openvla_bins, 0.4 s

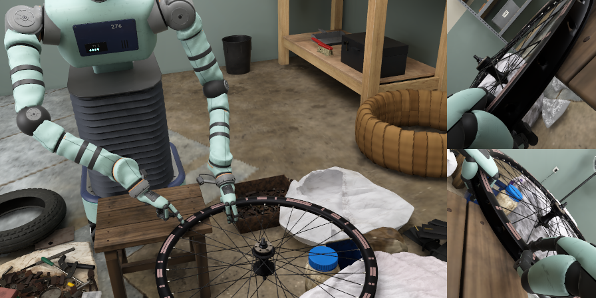R -178 222 1354, 16 90 41, 87 7 -49, 0, tips 28 65 79, 23 101 98, 5 34 54. L 23 230 1429, 14 97 20, -24 -16 96, 0, tips 10 -43 99, 17 -37 103, 1 -41 105. Camera 1116, -6 -89 -45

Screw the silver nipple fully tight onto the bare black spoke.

128 129 129 128 128 128 0 128 128 128 129 125 128 128 128 128 133 135 114 130 151 139 0 128 128 128 128 128 128 128 128 128
